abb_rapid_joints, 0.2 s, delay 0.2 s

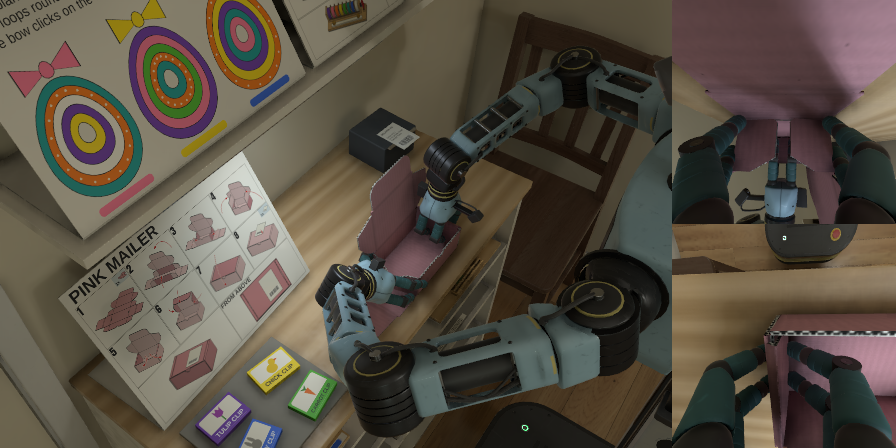R joints 81 26 -102 95 -104 79 164, 453 -79 20, 4 -9 -100, 2 100 -9, 5, tips 19 -12 127, 19 9 127, -19 9 128, -19 -11 127. L joints 74 52 -105 94 -44 39 6, 455 87 30, -1 -78 -63, 100 -1 0, 79, tips 19 48 132, 19 -48 133, -19 -60 132, -19 59 132. Torso joints 702. Base. Camera 46 809 1066, 41 -54 -73, -80 -60 -1
T_ROB_R: MoveAbsJ [80.8,25.6,-102.0,95.3,-103.8,79.2,163.5], vmax, fine, tool0;
T_ROB_R: g_MoveTo 4.7;
T_ROB_R: Set_thumb [18.7,-12.0,127.3];
T_ROB_R: Set_index [18.6,8.8,127.0];
T_ROB_R: Set_middle [-18.6,9.4,127.5];
T_ROB_R: Set_ring [-18.6,-11.4,127.3];
T_ROB_L: MoveAbsJ [73.8,52.0,-104.8,94.3,-43.9,38.8,5.9], vmax, fine, tool0;
T_ROB_L: g_MoveTo 79.5;
T_ROB_L: Set_thumb [18.5,48.0,132.0];
T_ROB_L: Set_index [18.6,-47.7,132.8];
T_ROB_L: Set_middle [-18.6,-60.4,131.7];
T_ROB_L: Set_ring [-18.6,59.2,131.6];
Set_torso [701.8];
Set_base [0.0,0.0,0.0];

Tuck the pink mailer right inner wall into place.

T_ROB_R: MoveAbsJ [81.5,30.2,-99.9,99.5,-102.4,77.3,162.1], vmax, fine, tool0;
T_ROB_R: g_MoveTo 0.0;
T_ROB_R: Set_thumb [18.7,-10.4,127.1];
T_ROB_R: Set_index [18.6,5.0,125.1];
T_ROB_R: Set_middle [-18.6,4.4,125.6];
T_ROB_R: Set_ring [-18.6,-7.8,126.2];
T_ROB_L: MoveAbsJ [73.7,52.0,-104.9,94.4,-44.0,38.6,5.9], vmax, fine, tool0;
T_ROB_L: g_MoveTo 64.5;
T_ROB_L: Set_thumb [18.6,27.4,131.2];
T_ROB_L: Set_index [18.6,-13.6,129.7];
T_ROB_L: Set_middle [-18.6,-19.4,133.7];
T_ROB_L: Set_ring [-18.6,19.2,132.6];
Set_base [0.0,-0.1,0.0];
